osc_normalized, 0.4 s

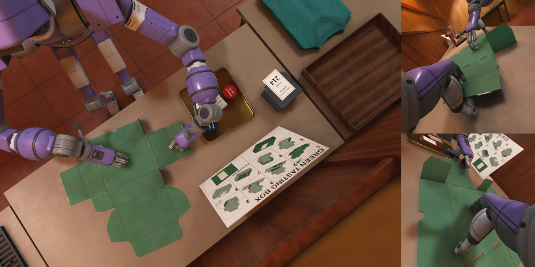R 479 -45 15, 3 2 -100, 67 75 3, 96, tips 16 -11 122, 21 106 124, 4 104 125, -13 107 122. L 544 230 6, 7 -23 -97, -28 93 -24, 29, tips 15 -16 107, 16 -77 107, 6 -43 74, -10 -40 66. Base. Camera 711 245 1179, -14 6 -99, 42 91 0

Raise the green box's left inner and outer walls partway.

[0.000, 0.000, 0.000, 0.000, 0.000, 0.000, -0.80, 0.004, -0.001, -0.006, 0.000, 0.000, 0.000, 0.000, 0.008, -0.002, 0.000, 0.000, 0.000, -0.001, -0.271, 0.438, 0.005, 0.005, -0.006, 0.39, 0.007, -0.002, 0.001, 0.000, 0.000, 0.000, 0.000, 0.000, 0.000, 0.000, 0.000, 0.000, 0.000, 0.000, 0.000]
